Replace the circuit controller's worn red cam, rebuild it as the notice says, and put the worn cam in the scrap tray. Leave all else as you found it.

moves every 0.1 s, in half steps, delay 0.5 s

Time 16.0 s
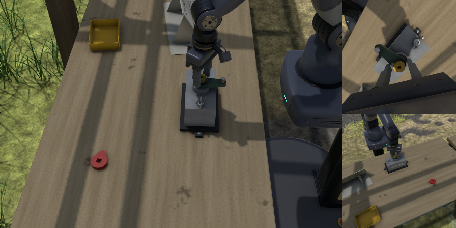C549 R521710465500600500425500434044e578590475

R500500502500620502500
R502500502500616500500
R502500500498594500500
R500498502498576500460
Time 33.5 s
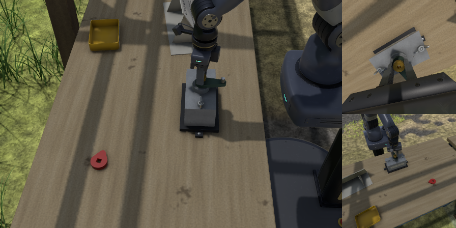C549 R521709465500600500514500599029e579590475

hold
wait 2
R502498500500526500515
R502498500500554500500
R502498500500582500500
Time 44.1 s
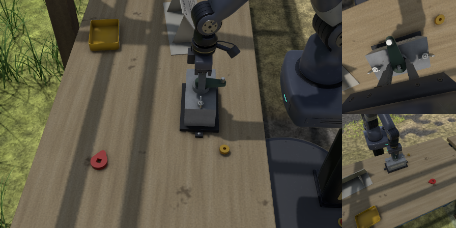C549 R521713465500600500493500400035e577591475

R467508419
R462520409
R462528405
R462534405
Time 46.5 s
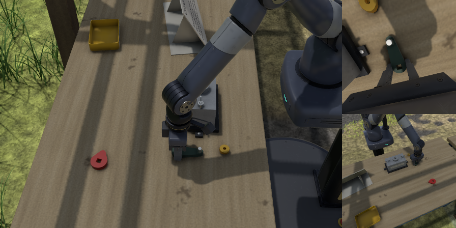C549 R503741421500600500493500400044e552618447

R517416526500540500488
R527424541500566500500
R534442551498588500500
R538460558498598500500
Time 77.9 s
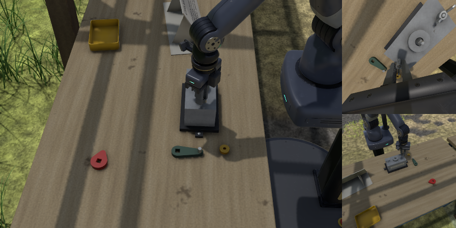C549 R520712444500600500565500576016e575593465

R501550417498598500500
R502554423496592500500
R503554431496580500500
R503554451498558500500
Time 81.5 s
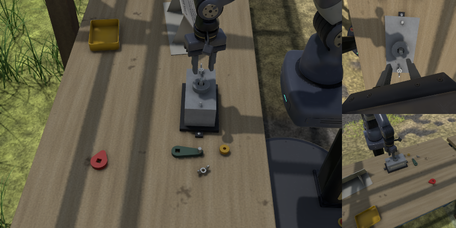C549 R522708477500600500401500489040e582589480

R502510500
hold
hold
hold
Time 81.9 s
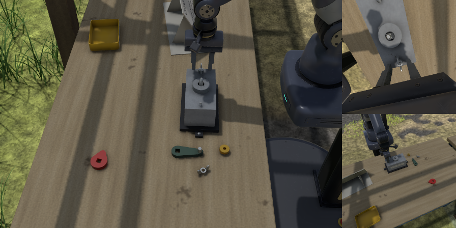C549 R522717483500600500400500507040e575592482

R500498502
R498498502500500500460
hold
hold
R502500500
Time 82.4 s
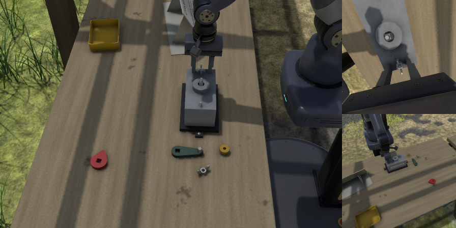C549 R522718483500600500400500507040e574592482

hold
hold
R502500500500496500500
R502500500500476500500
R502500500500452500500
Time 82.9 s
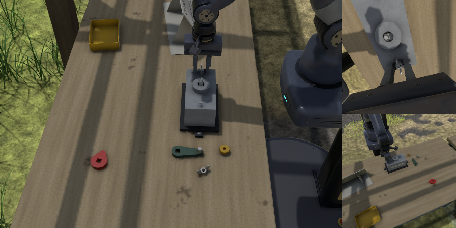C549 R522718483500600500400500507018e574592482

R502500500500424500500
R502500500500402500500
R502500500500392500500
R502500500502388500500
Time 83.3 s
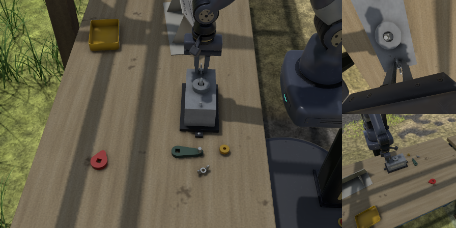C549 R522718483500600500400500504017e574592482

R504500502502390500500
R504500502502392498500
R504500502502390498500
R504500502502390498500
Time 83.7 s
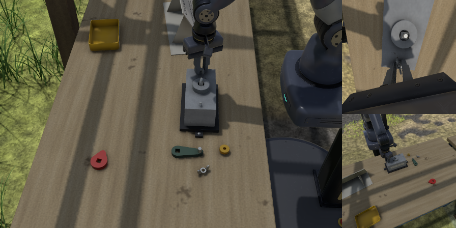C549 R522718483500600500416500445017e574592482

R504500502502390500500
R504500502502390500500
R504500502502390500500
R504500502502390500500
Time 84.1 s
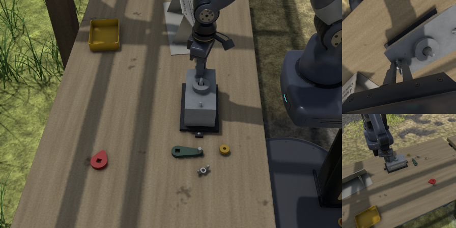C549 R522718483499600500495500400017e574592482

R504500502504392500500
R502500502504392500500
R502500502502392500500
R502500502502390500500
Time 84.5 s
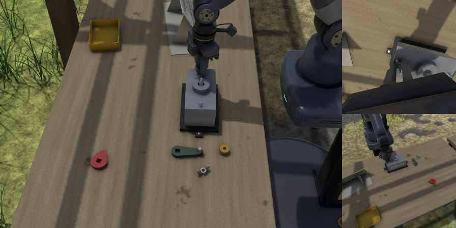C549 R522718483499600499563500422017e574592482

R502500502502390500500
R502500502502390500500
R502500502502390500500
R502500502502396500500
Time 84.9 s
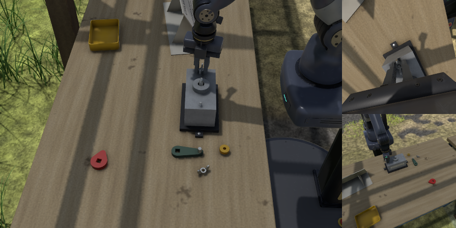C549 R522718483500600500600500493017e574592482

R502500502502412500500
R502500502502438498500
R502500502502468498500
R502500502500490500500
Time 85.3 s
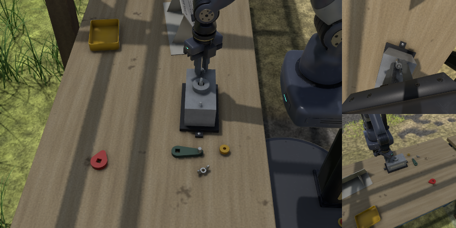C549 R522718483499600500565501576017e574592482

hold
hold
R502500502500504500530
R502500502500512500500
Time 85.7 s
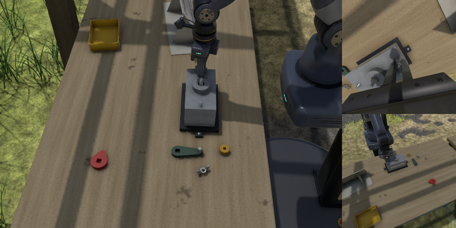C549 R522718483500600500523500597017e574592482

R502500502500532500500
R500498500500556500500
R500498500500586500500
R500498500500608502500
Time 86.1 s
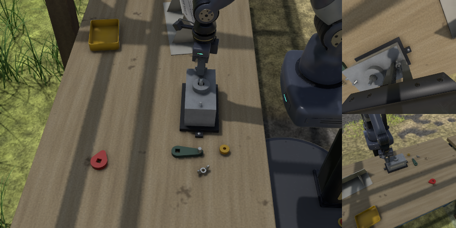C549 R522718483500600500522500598018e574592482

R500500500498618502500
R502500502498618500500
R502500502498620500500
R500498500500616500500
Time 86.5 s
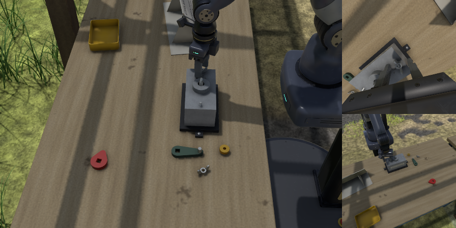C549 R522718483500600500559500581047e574592482

R500498500500616500500
R500500500498616500500
R502500502498618500500
R502498502500618500500
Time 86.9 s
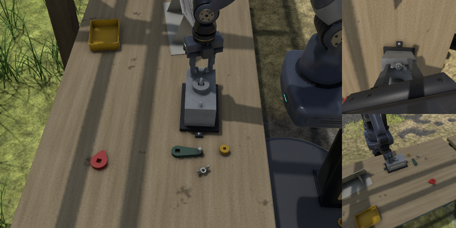C549 R522718483500600500600500504047e574592482

R500498500500618500500
R500500500498616502500
R500500502498618502500
R502498502498618500500
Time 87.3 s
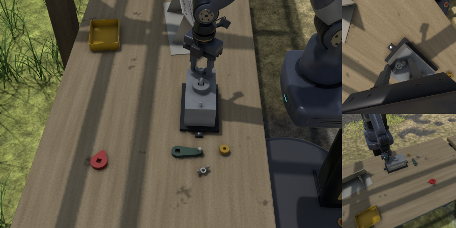C549 R522718483500600500566500425047e574592482

R502498500498618500500
R500500500500618500500
R500500500500620500500
R500500502498618500500
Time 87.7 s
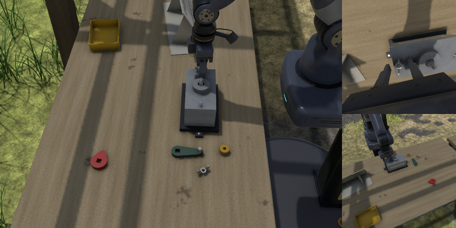C549 R522718483500600500472500404047e574592482

R502498502498616502500
R502498500500618502500
R502498500500618500500
R500500502498616500500
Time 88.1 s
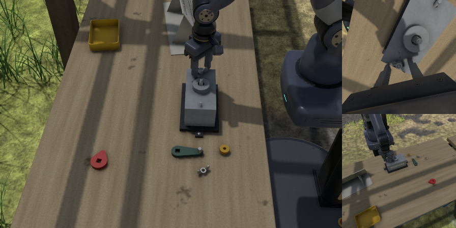C549 R521718483500600500412500452047e574592482

R500500502498620500500
R500500500498614500500
R500498500500594502500
R502498500500572502460
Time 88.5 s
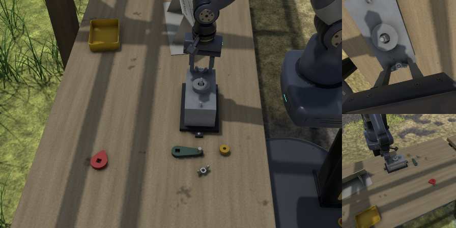C549 R522717483500600500412500548047e574592482

R502500500500540500460
R502500502500512500460
R500498502500500500467
hold
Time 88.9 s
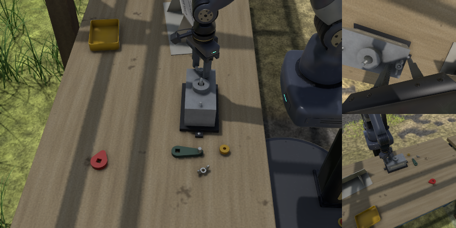C549 R521718483500600500464500593047e574592482

hold
R500500500500496500500
R500500500500472500500
R500500500500442500500
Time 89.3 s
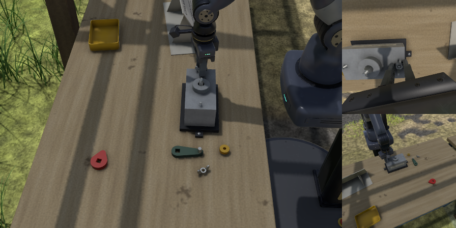C549 R521718483500600500481500598017e574592482

R500500502500412500500
R500500502500390500500
R500500502502386500500
R500500502502384500500
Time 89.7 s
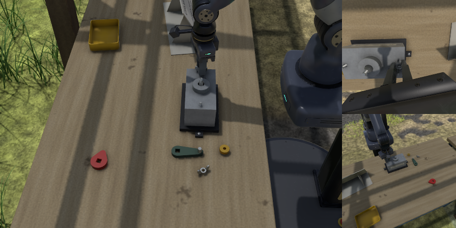C549 R521718483500600500473500596016e574592482

R500500502502380500500
R500500502502382500500
R500500502502382500500
R500500502502384500500
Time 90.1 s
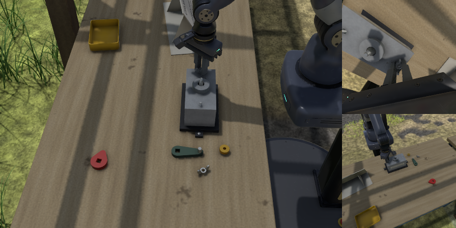C549 R522717482500600500414500551016e574592482

R498500502502384500500
R498498502502382500500
R498498502502380500500
R498498502502384500500
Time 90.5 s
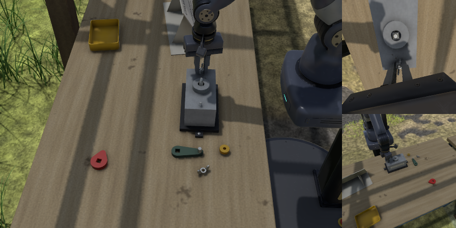C549 R522717482500600500407500464016e574592482

R498498500502382500500
R498498500502382500500
R498498500502380500500
R498498500500382500500
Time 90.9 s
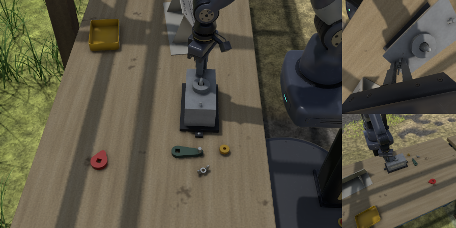C549 R522717483500600500468500405016e574592482

R498498500500380502500
R498498500500384502500
R498498500502382500500
R500498500502382500500
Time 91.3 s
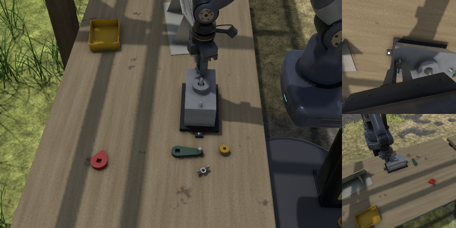C549 R522717483500600500564500423016e574592482

R500498500500382500500
R500498500500380500500
R500498500500380500500
R500498500500384500500
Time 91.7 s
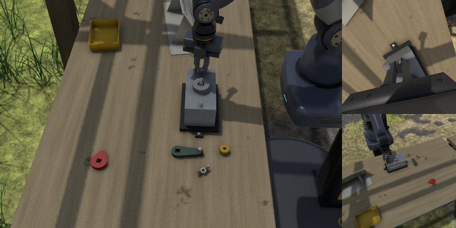C549 R522717483500600500599500490016e574592482

R500498500500404500500
R500498500502426500500
R500498500502460500500
R500498500500486500500
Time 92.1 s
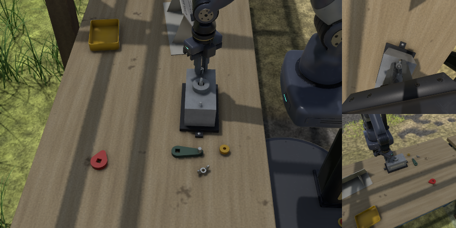C549 R521717483500600500570500572016e574592482

hold
hold
R500500500500504500531
R500500500500512500500
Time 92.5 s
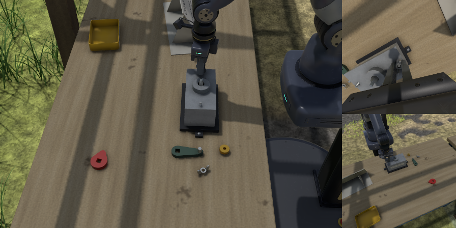C549 R521717483500600500522500598016e574592482

R502500500500534500500
R502498502500558502500
R502498502498584502500
R502500502498604500500
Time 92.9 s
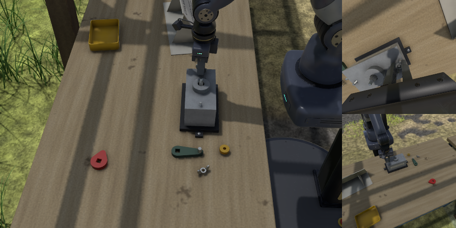C549 R521717483500600500521500598018e574592482

R502500500498616500500
R502500500500620500500
R502498502500616500500
R502498502498616500500
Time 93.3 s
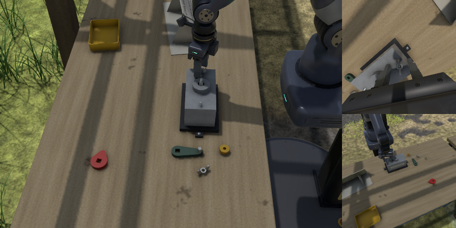C549 R521717483499600500560500580047e574592482

R500498500498620500500
R500500500498618500500
R502500500498618500500
R502500502500618500500
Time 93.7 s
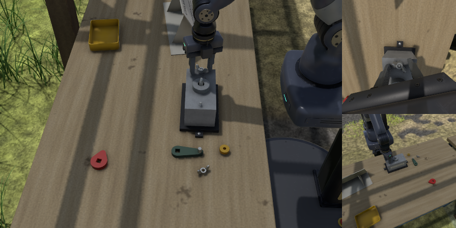C549 R521717483500600500600500505047e574592482

R500500502500616500500
R500500500498620502500
R502498500498618502500
R502498502498620500500
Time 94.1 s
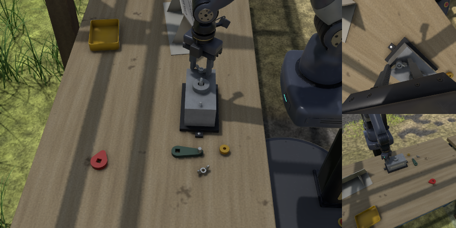C549 R521717482500600500566500425047e574592482

R502498502498618500500
R502500502500616500500
R502500500500620500500
R500500500498620500500
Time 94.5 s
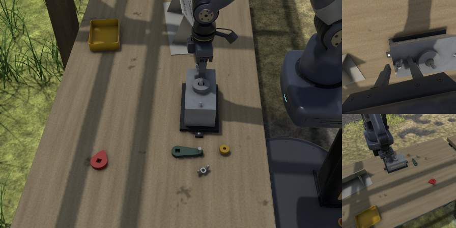C549 R521717482499600500484500401047e574592482

R500498500498618502500
R502498502498618500500
R502498502498618500500
R500500502500618500500
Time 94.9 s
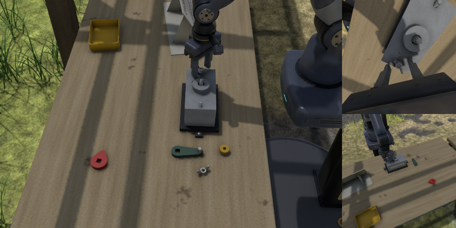C549 R522717483500600500413500451047e574592482

R500500500500616500500
R502500500500616502500
R502498500500598502500
R502498500498572500460
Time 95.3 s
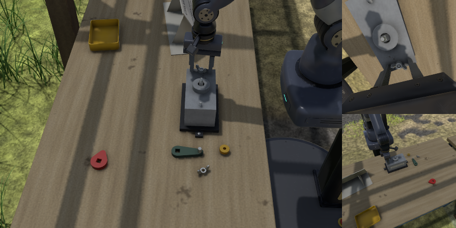C549 R521717483500600500407500538047e574592482

R500500502498538500460
R500500502500512500460
R502498500500502500466
R502498500
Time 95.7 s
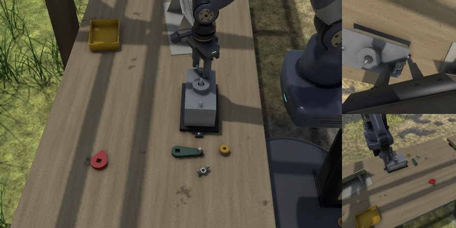C549 R521717483500600500464500593047e574592482

hold
R502498502500494500500
R502498500500470500500
R502498500502442500500
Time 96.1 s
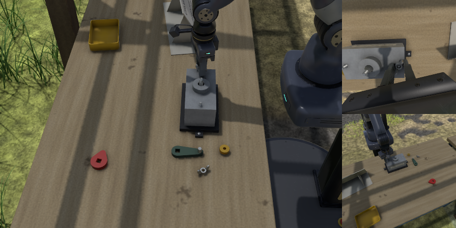C549 R521717483500600500481500598017e574592482

R502498502502412500500
R500498502500392500500
R500498502500386500500
R500498502502384500500
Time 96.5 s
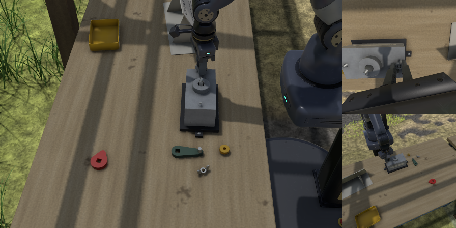C549 R521717483500600500472500596016e574592482

R500498502502380500500
R500498502502382500500
R500498502502384500500
R500498502502380500500
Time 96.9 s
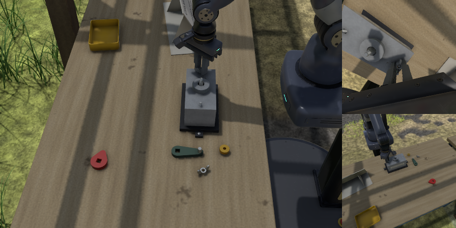C549 R521717482500600500414500551016e574592482

R498498502502380500500
R498498502500380500500
R498498502500380500500
R498498502502380502500
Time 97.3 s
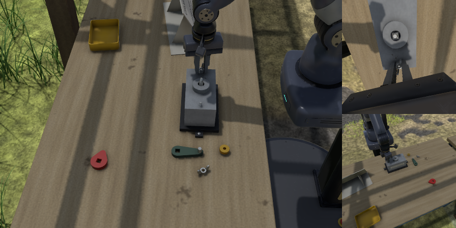C549 R522717482500600500406500466016e574592482

R498498500502382502500
R498498500502382500500
R498498500502382500500
R498498500500380502500
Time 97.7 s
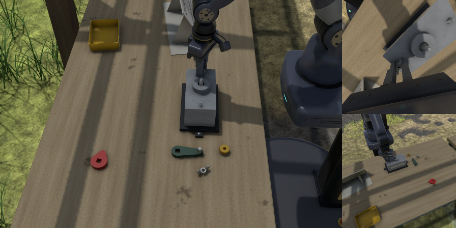C549 R522717483500600500480500402016e574592482

R498498500500380502500
R498498500502382500500
R498498500502382500500
R500498498500380500500
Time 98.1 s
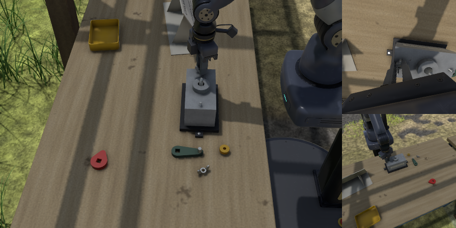C549 R522717483501600500554500416016e574592482

R500498498500380500500
R500498498500384500500
R500498500500380500500
R500498500500386500500
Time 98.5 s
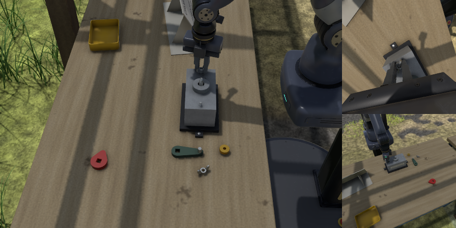C549 R522717483500600500599500489016e574592482

R500498500500402500500
R500498500500424500500
R502498500500460500500
hold
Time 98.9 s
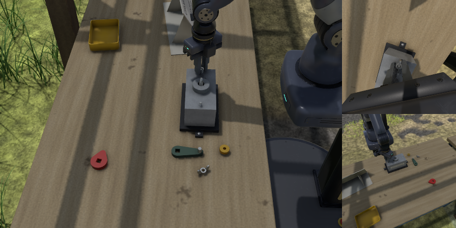C549 R521717483500600500570500571016e574592482

R502498500500498500500
hold
R502498500500500500531
R502498500500504500500
